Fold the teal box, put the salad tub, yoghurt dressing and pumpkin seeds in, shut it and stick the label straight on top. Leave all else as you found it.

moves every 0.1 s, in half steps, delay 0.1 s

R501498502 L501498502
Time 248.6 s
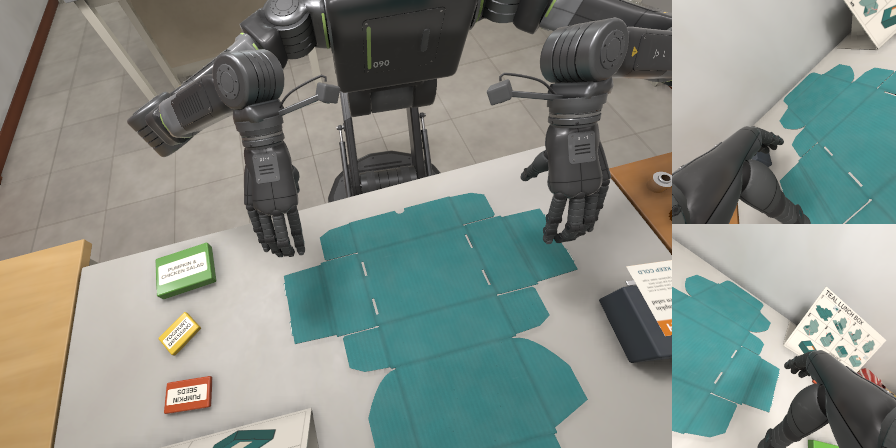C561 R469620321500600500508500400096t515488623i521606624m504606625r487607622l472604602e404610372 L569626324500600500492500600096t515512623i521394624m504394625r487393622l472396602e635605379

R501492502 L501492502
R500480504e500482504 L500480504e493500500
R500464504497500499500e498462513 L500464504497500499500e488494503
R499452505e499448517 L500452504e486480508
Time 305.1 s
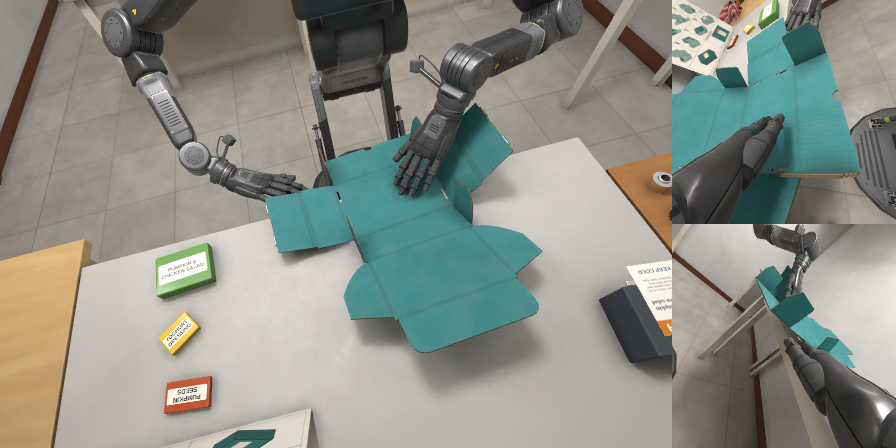C561 R442678364535590473591461485028t555604574i526643597m505652603r483645598l460623585e373602434 L535663381516598514568479570030t555396574i527356597m504346601r482354597l460377586e605624437

R518450448521478511500
R521450462523476514500m499502498 Lm501528522
R521450473520478518500m499502497e512482434 Lm500528522
R524452478514478524500
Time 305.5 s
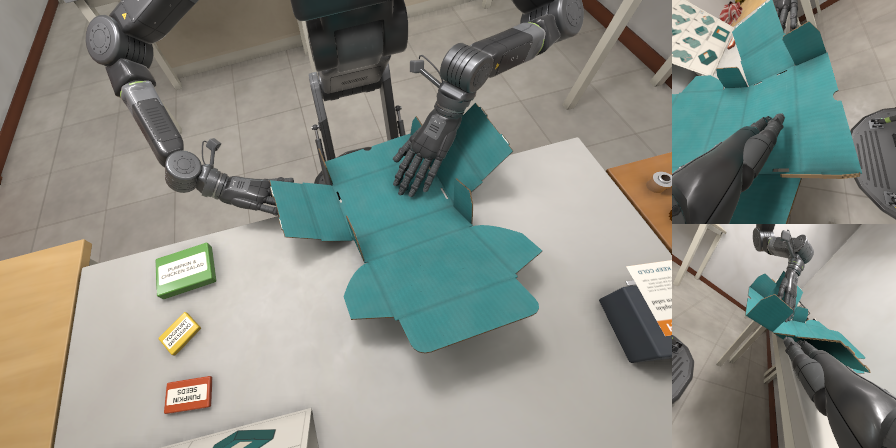C561 R445668355531595491595469494028t555604574i527643597m505652604r483645598l460623585e374598418 L535663380516598514568479570030t555396574i527356597m505346602r482354597l460377586e605624438

R526452482508478528500m500503497 Lm500528522
R533454485503478528500m500503497
R538456489499482529500m500503496
R545466494498486524500m500503496
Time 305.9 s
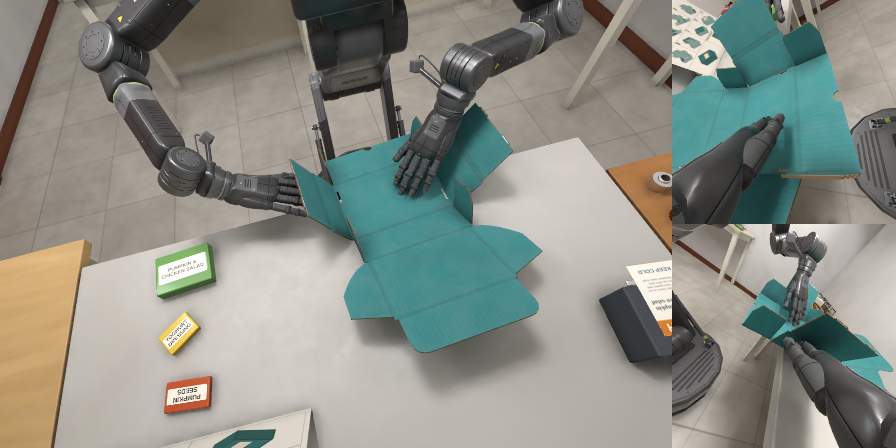C561 R449659352512599501599487507028t555604574i527643597m504652604r483645598l460623585e377595407 L535663380516598514568479570030t555396574i527356597m504347602r482354597l460377586e605624438

R554482505498492515500
R556494511m499503496
R536500509 Lm500528521
hold
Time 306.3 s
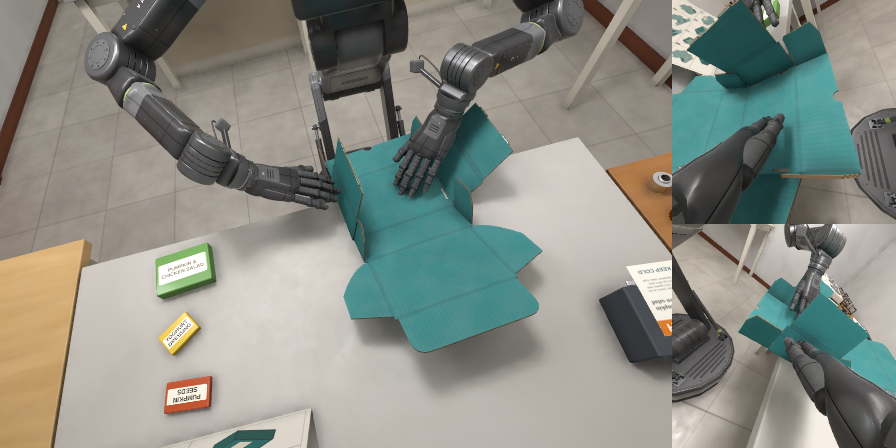C561 R458655353500600500599500514028t555604574i527643597m504653602r483645598l460623585e382597400 L535663380516598514568479570030t555396574i527356597m505347602r482354597l460377586e605624438

Rm500502498
Rm500503497
R495500496501500502500m500502498
R466500490501502502500 Lm500528522
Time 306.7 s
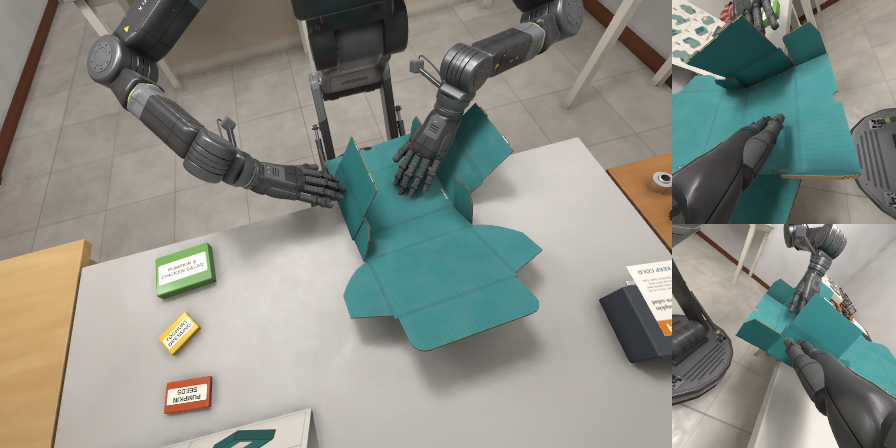C561 R459655353501600500599499514029t555604574i527643597m504654601r483645598l460623585e382598400 L535663380516598514568479570030t555396574i527356597m504347602r482354597l460377586e605624438

R437500484500504500500m501501499
R422498486m501500501
R420494492501504497500m501499501 Lm500527522
R418486500501502495500m500498502
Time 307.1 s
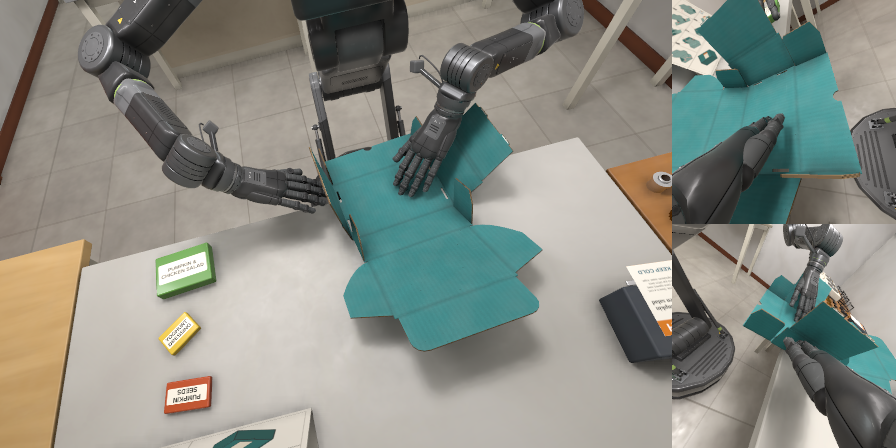C561 R448655351501600500599499512030t555604574i527643597m504655600r483645598l460623585e378594404 L535663380516598514568479570030t555396574i527356597m504347601r482354597l460377586e605624438

R416478508500502493500
R414472516502500492500
R424474517502500492500
R455484511501500495500
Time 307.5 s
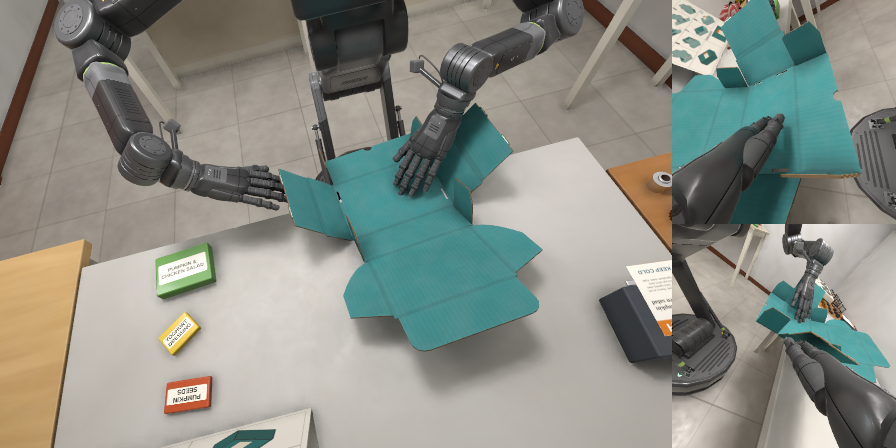C561 R431651353506600500599494511029t555604574i527643597m504654602r483645598l460623585e371584412 L535663380516598514568479570030t555396574i527356597m504346601r482354597l460377586e605624438

hold
hold
hold
hold
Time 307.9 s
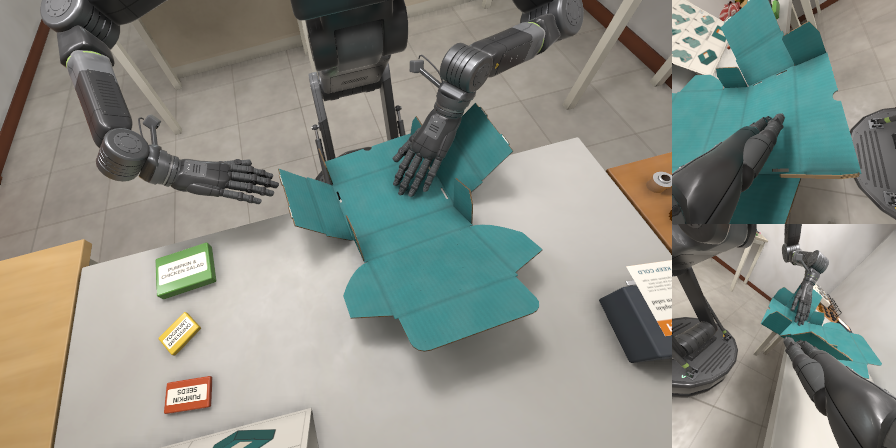C561 R425649354509600500599491511029t555604574i527643597m504653602r483645598l460623585e369580414 L535663380516598514568479570030t555396574i527356597m504346601r482354597l460377586e605624438

Rt501499501i500500501
Rt514488507i500494507m500496504r500497504l500499501 Lm500528522
Rt523461524i499486514m501485513r501472518l501488511
Rt510432540i498472522m502468520r504421516l508451519
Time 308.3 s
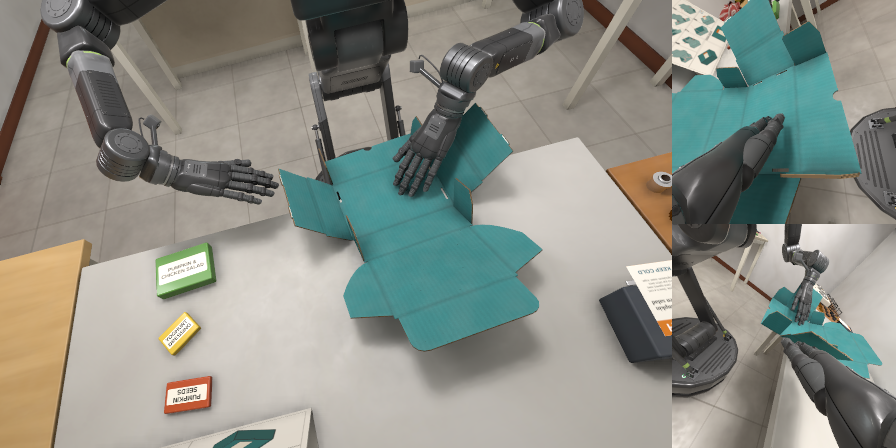C561 R425649354509600501599491511032t562599578i526640601m504651604r483643600l460623586e369580414 L535663380516598514568479570030t555396574i527356597m504346601r482354597l460377586e605624438

Rt472412543i498472519m502464518r507402477l516422495
Rt442418528m501468511r506428450l516431466 Lm500528522
Rt451449511i499487506l518467457
Rt469474499r501496480l508495475
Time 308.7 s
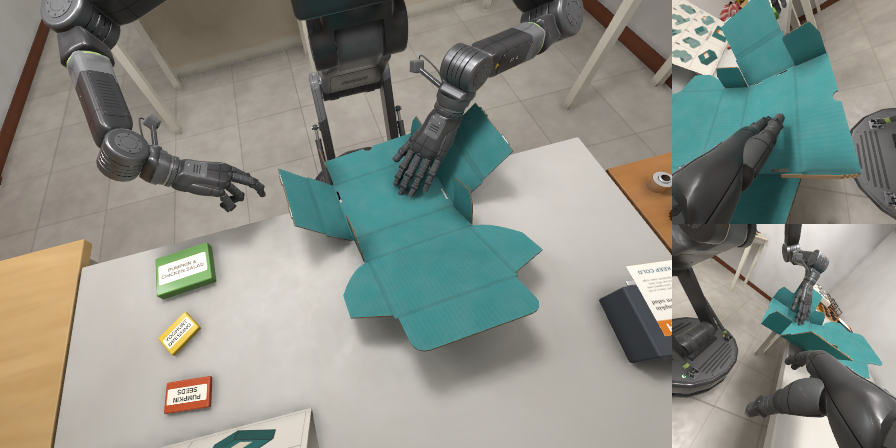C561 R425649354509600501599491511091t536504626i524611622m506611625r490541578l477541576e369580414 L535663380516598514568479570030t555396574i527356597m504346601r482354597l460377586e605624438

Rt489490497r500501496l500500493
Rt494495498r500500498l501500497
Rl500500498
hold
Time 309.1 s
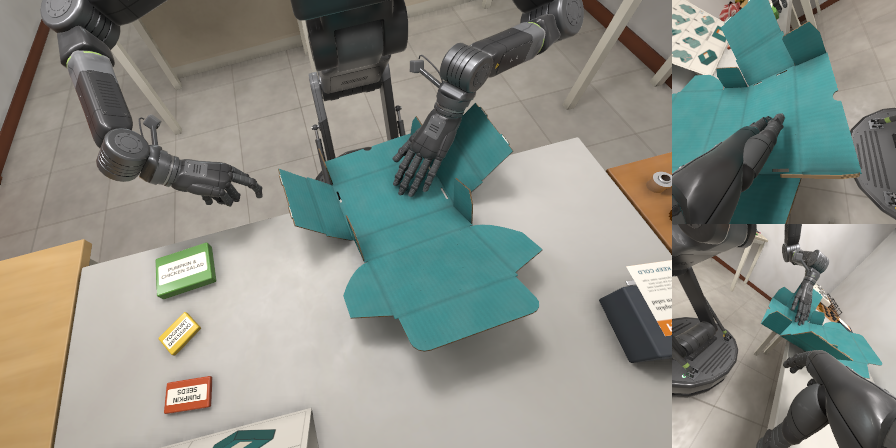C561 R425649354509600501599491511096t516488623i524606624m506606625r490541567l479539560e369580414 L535663380516598514568479570030t555396574i527356597m504346601r482354597l460377586e605624438

R507494508496498498500t499509502i500492502m500496500 L510518505
R522482533488494491500t499515502i500486502m500490500 L501496497
R535470558477490486500t500516501i500485501m500488500 L494476490518500487500
R542462570473488481500t500512500i500489500m500488500 L492462486517504485500m500524518
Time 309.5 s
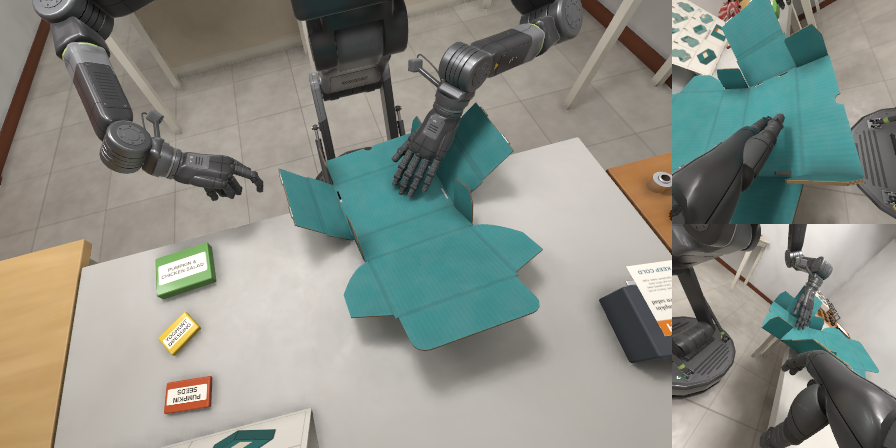C561 R428647358513599495598488514084t515498625i524595626m506600625r490540566l478539559e368576416 L534661379517597516568477570026t555396574i527356597m504354609r482354597l460377586e604624436

R545462571473488481500t500510500i500491500m500488500 L487462482515510486500m500518511
R548468569474488483500t500512500i500489500m500488500e499418522 L473468467513522487500m500503502
R554474563476488484500t500514500i500489500m500488500 L464480456513530487500m500482487
R563484551477488486500i500490500m500488500 L468496458510528489500m500475481
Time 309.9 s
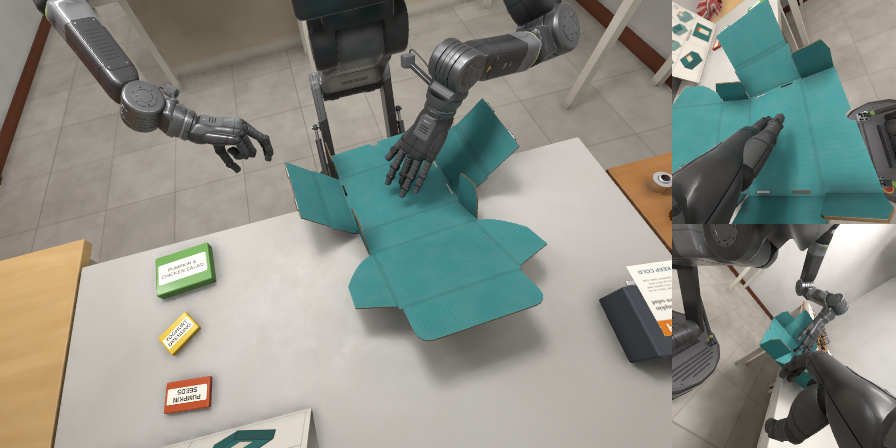C561 R438640372525594478595480525056t515512625i524582626m506585625r490540566l478539559e365555422 L530654375527594521573466560017t555396574i527356597m504372622r482354597l460377586e598622423

R575494544479488489500t500502500m500489500 L480510470507520491500m500479483
R589504535482488490500t500502500i500495500m500495500 L498528489502510496500m500489490
R596510531483490491500 L512540504
R598512527484490493500t501510499i499494499m500497499r500500498l501500499 L518546510500500500500
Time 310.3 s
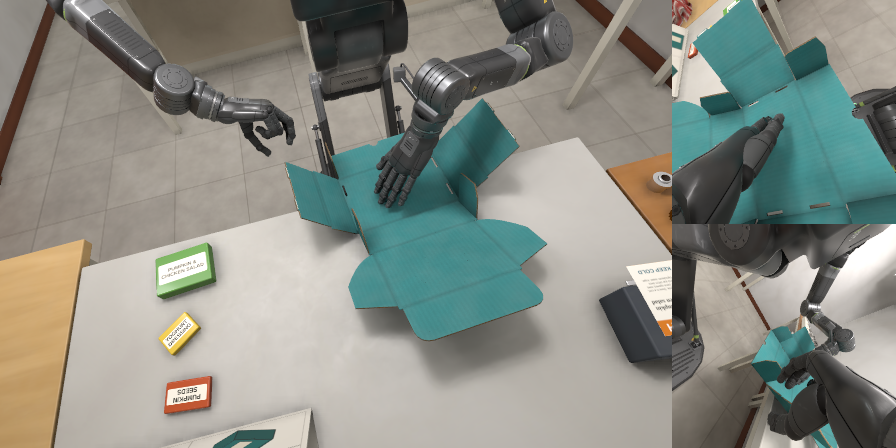C561 R454639380535588467590477536039t515519625i524573626m506574625r490540566l478539559e365556423 L527657370534591521577459549030t555396574i527356597m504346602r482354597l460377586e591620414

R587510525485490495500t500502500i500499500m500499500r500500499l501500500 L516546511
R553506510m500499500 L512540509
Rr500500501l500500501 Lm500507509
Ri500501500 Lr500501501
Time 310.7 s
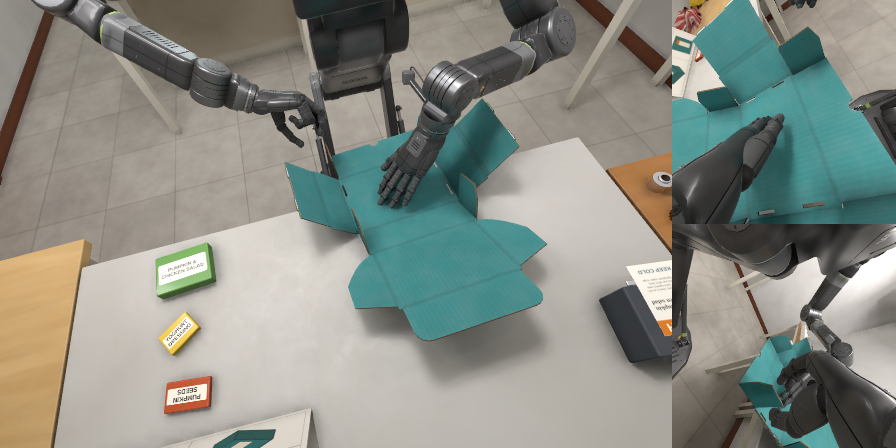C561 R468640385539584462588478542034t515522625i524571626m506572625r490540566l479539559e366571420 L529661371529594516579467551034t555396574i527356596m504340593r482354596l460377586e594622419

Lm500509511r500501501
Lm499509511
Li499501501m499509511r500501500
R500500496 Lm499509511
L505524504m499510512r500499498
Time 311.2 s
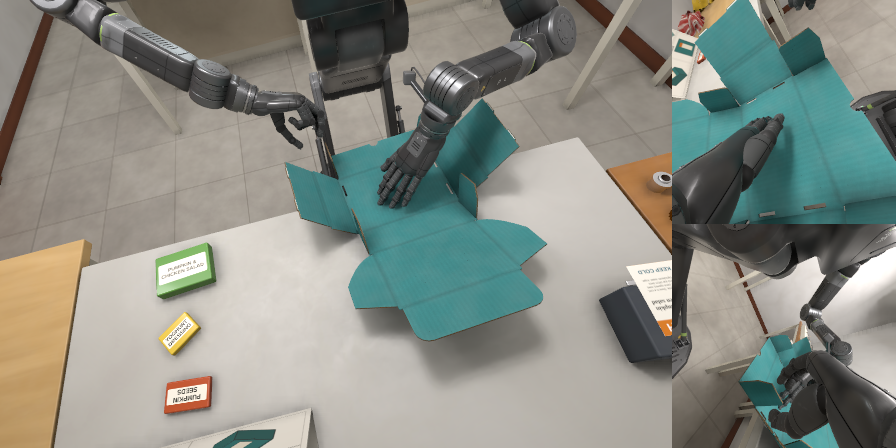C561 R468641385539584462588478542035t515522625i524572626m506572625r490540566l479539560e366571420 L529661371528595515580468551032t555396574i527357597m505341595r482356599l460377586e595622420

R500498496 Lm499511512r500499498
Lm499511513r500499497
Lm499512513r500499497
Rt500502500i500498500m500499500 Lm499513515r500498495
R511506503t500506500i500494500m500495500 Lr500497494
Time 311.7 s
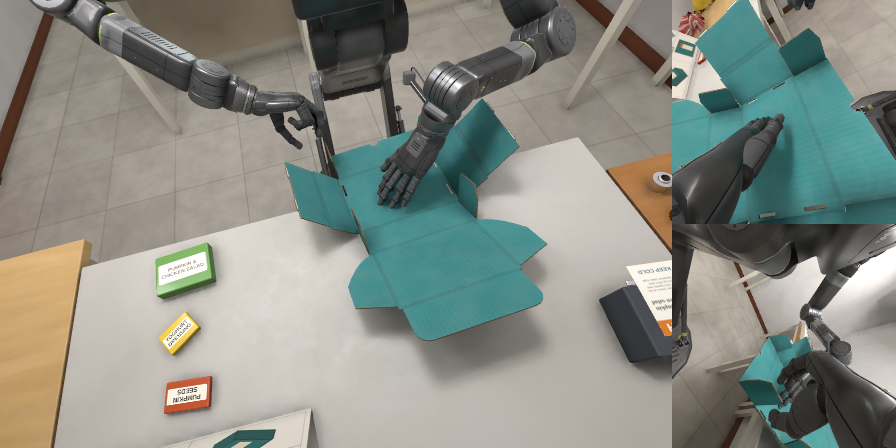C561 R468640384539584462588478542035t515522625i524572626m506572625r490540566l479539560e366571420 L529661370528595515580468551032t555396574i527357597m505342595r482356599l460377586e595622420

R522512510500502500500 Lm499514516r500497493
R529516513t500505500i500494500m500495500 Lr500499498
R528518509499502498500t500505500i500494500m500495500 Lm499515517r500500502
R526524501500502500500t500505500i500494500m500495500 Lm499516517r500502505
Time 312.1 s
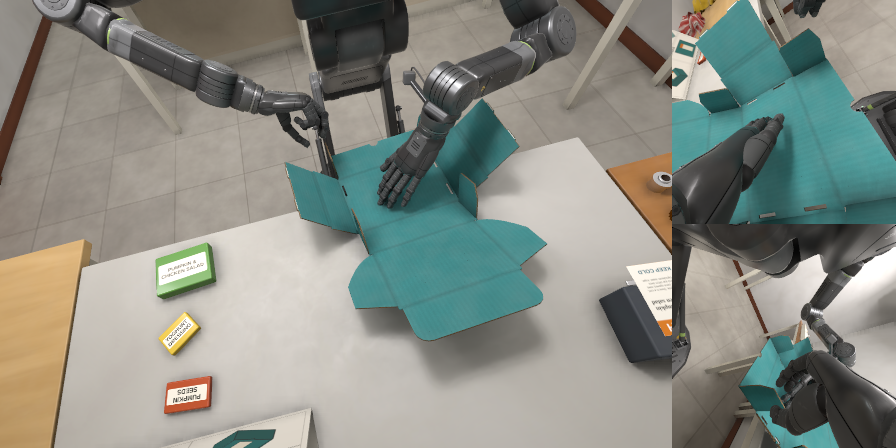C561 R471643386539584462588478542024t515527625i524566626m506568625r490540566l479539560e367576419 L529661370528595515580468551032t555396574i526357597m504342596r482353593l460377586e595622420

R521528492t500505500i500494500m500495500 Lm499516518
R517530485t500505500i500494500m500495500 Lm499518519
R516532484t500505500i500494500m500495500 Lm499519519
R512522488t500505500i500493500m500495500 Lm500520520
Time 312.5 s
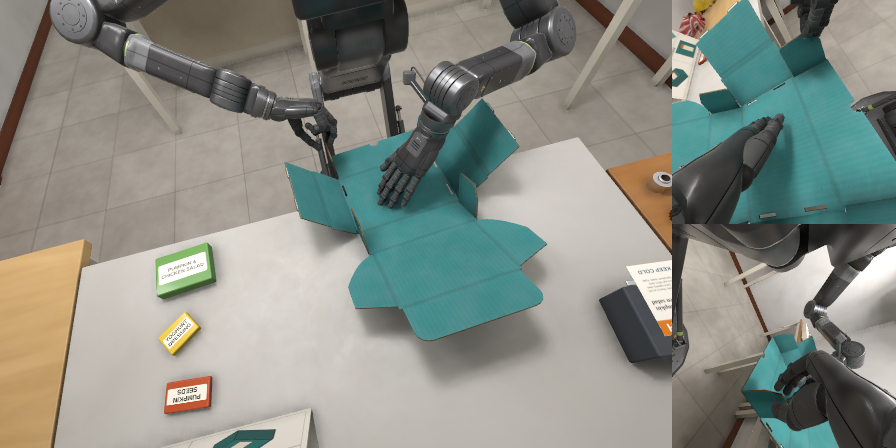C561 R475648386539584461589478541012t515533625i524559626m506562625r490540566l479539560e369584418 L529661370528595515580469551031t555396574i526357597m504343597r482355597l460377586e595622420

R505510492t500505500i500493500m500495500 Lm500521521
Rt500505500m500495500 Lm500522521
Rt500501500i500497499m500495500
Rt500503499i499496499m500499500 Lm499521519
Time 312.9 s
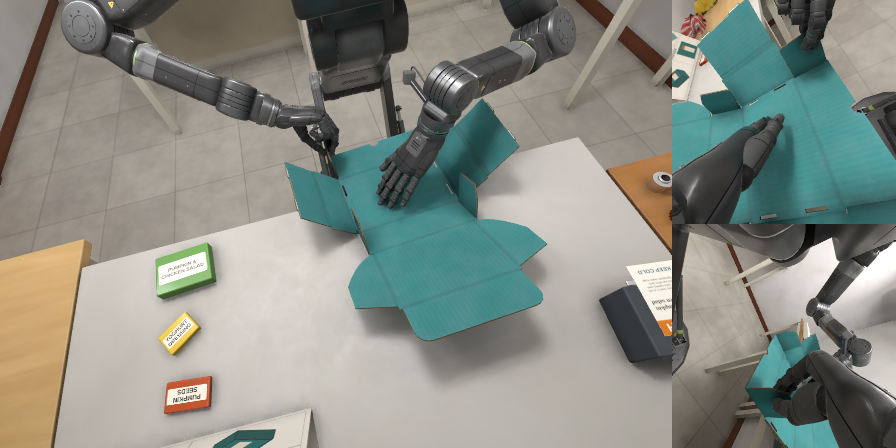C561 R477651385539584461589478541002t515537625i524553627m506555626r490540566l479539560e371588417 L528661370527595515580469551031t555396574i526357597m504344599r482355598l460377586e595622420

R502500496t500509497i498493498m500498498r500500499l500500499 Lm499521520
Rt501516495i497490497m500496497r500500497l501500497 Lm499522520
Rt501518493i497489495m500494496 Lm500523520
Ri497489496m500495498r500500497 Lm500524521
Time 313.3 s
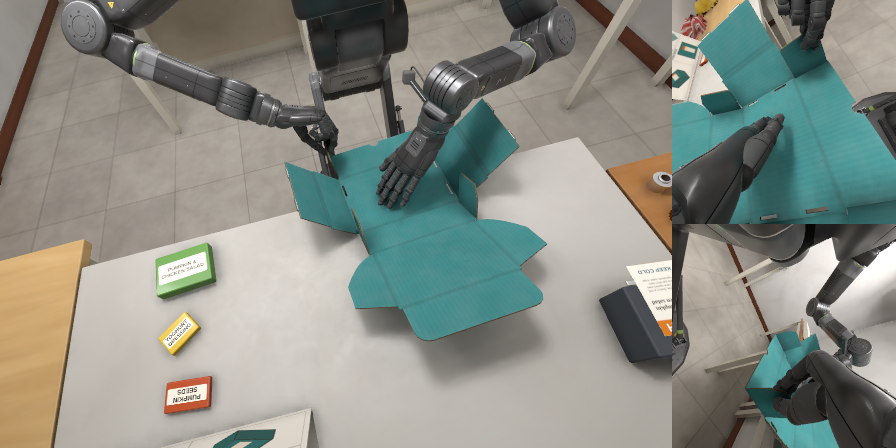C561 R477651385539584461589478541000t515538625i524552626m506553624r490540565l479539559e371588417 L528661370527595515580469551030t555396574i526357597m504345600r482355598l460377586e595622420

Rr500500497l501500497 Lm500523520
Lm500524520
Rt501516494r500500497
Rr500500497l500500498 Lm500524520
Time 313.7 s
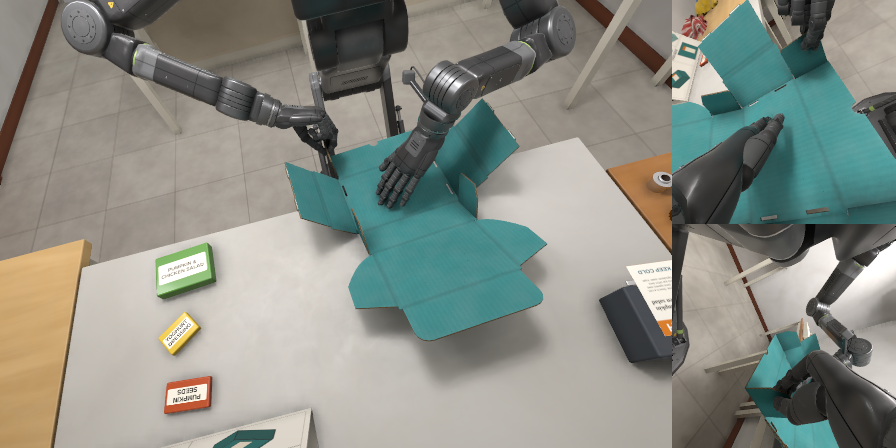C561 R477651385539584461589478541000t516539624i524552626m507552624r490540562l479539555e371588417 L528660370527595514581469551030t555396574i526357597m504346601r482355598l460377586e595622420

R505500497 Lm500524520
Rt501517494r500501497l500501498
Lm500525521
R502500496
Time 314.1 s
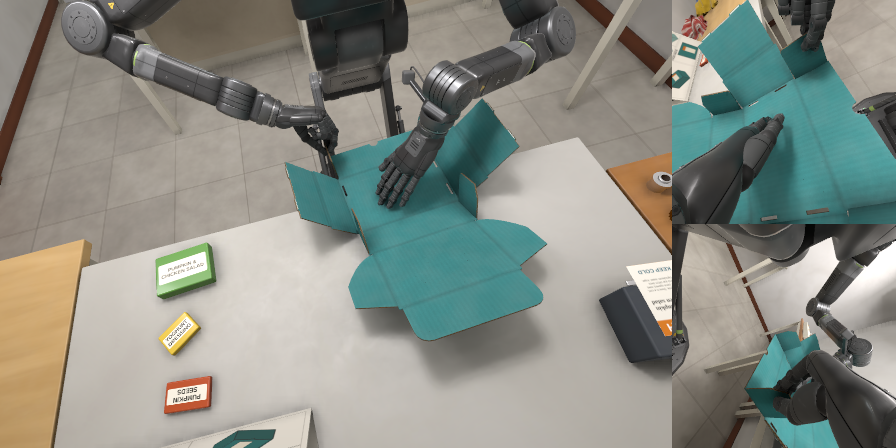C561 R477651385539584461589478541000t515539625i524552626m507552624r490540559l479539553e371589417 L528660370527595514580469551030t555396574i526357597m504346601r482355598l460377586e595622420

R503498493502500499500r499501499l500501499
R508490481502502499500
R511484472504504500500
R515482463512504500500r500501499l500501499
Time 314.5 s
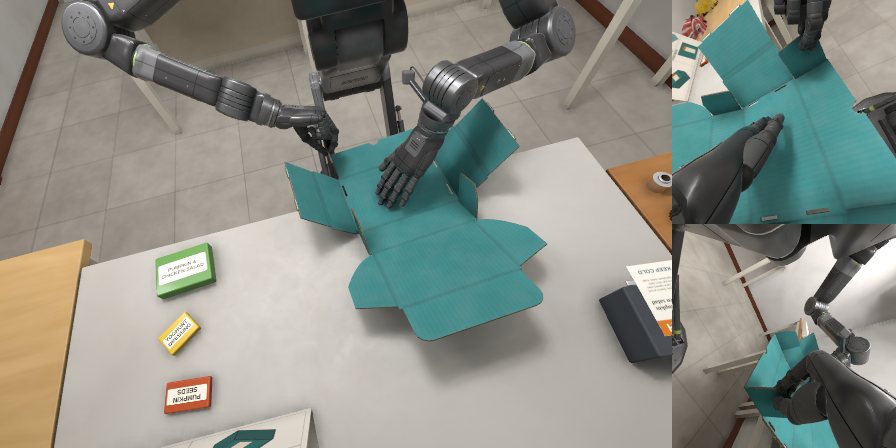C561 R477650383539584462589477540000t516539625i524552626m507552625r490541557l479541552e371589416 L528660370527595514580469551030t555396574i526357597m504346601r482355598l460377586e595622420

R516484457518506503500 Lm501526522
R517486455525506506500
R518490452529506506500
R520494451532506507500
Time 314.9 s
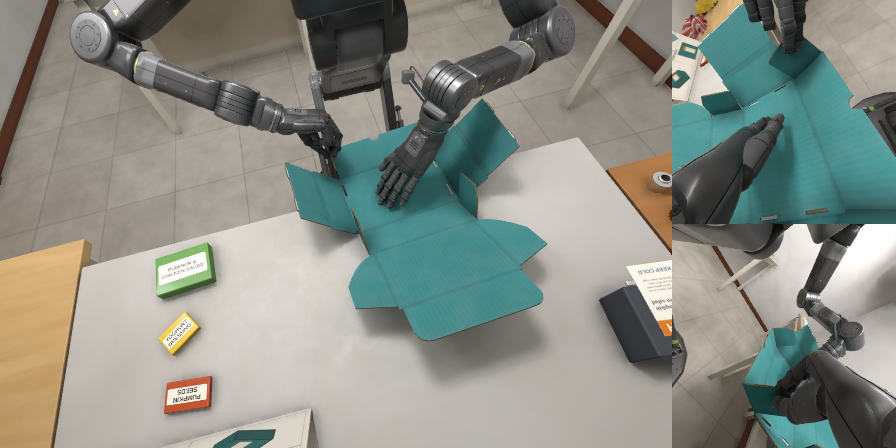C561 R480647377535590473591474533000t518539625i524552626m507552625r490542556l478542551e374592412 L528660370527595514580469551030t555396574i526357597m504346601r482355598l460377586e595622420

R520498451531506509500
R518504452531504509500 Lm501527522
R519508454528506509500t497517493m499495496r500501499
R517512455525506506500
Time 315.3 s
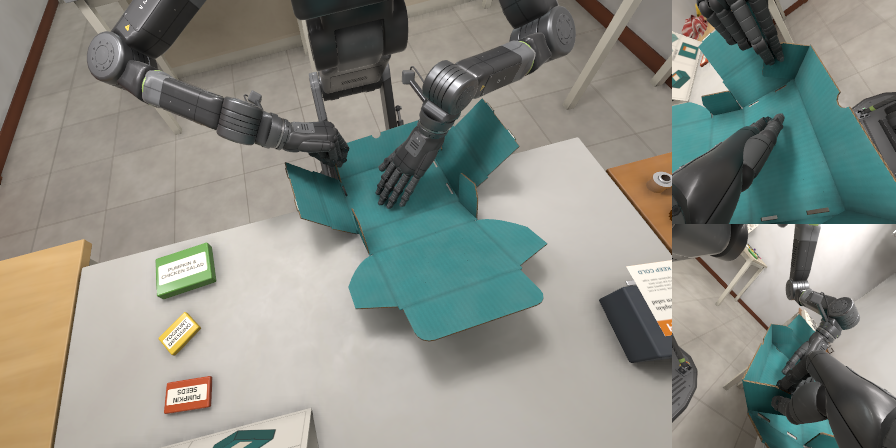C561 R482646369529596494593473524000t518539625i524552626m507553625r490542556l478542551e381598404 L528660370527595514580469551030t555396574i526357597m504346601r482355598l460377586e595622420

R515516459519506505500 Lm501527522
R514520461513506502500
R513524464505506501500t496516494i498491496m499493497
R511528468501506502500
